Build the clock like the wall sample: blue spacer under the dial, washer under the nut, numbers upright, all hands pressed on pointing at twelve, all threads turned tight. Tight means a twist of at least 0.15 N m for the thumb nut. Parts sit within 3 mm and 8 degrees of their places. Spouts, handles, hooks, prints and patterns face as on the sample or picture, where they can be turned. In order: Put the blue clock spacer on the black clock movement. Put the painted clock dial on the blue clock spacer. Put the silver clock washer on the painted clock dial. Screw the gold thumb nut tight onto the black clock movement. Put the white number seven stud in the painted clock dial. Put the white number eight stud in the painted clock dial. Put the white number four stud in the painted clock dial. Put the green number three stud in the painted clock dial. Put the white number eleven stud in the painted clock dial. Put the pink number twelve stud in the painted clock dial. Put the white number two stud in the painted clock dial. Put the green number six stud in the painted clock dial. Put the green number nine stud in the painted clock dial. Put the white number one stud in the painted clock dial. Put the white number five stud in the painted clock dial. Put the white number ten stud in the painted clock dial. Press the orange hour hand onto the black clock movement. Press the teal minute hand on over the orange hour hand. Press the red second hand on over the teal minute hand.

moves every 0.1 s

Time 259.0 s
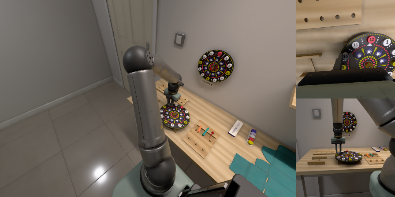C546 R541652386500600500566500425019e491538335

R500501500
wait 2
R500504500
R500508500
R500509500
R500508500
R500507500
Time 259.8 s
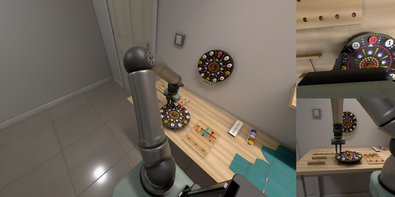C546 R541653386501600500566500425019e491539336

hold
hold
R500503500
R500501500500500501512
hold
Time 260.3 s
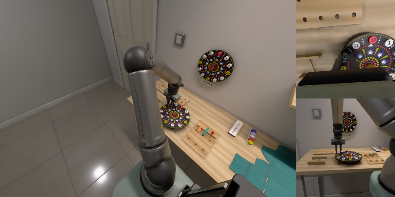C546 R541653386500600500567500425031e491539335

hold
hold
R501499500
R500495500
R501489499
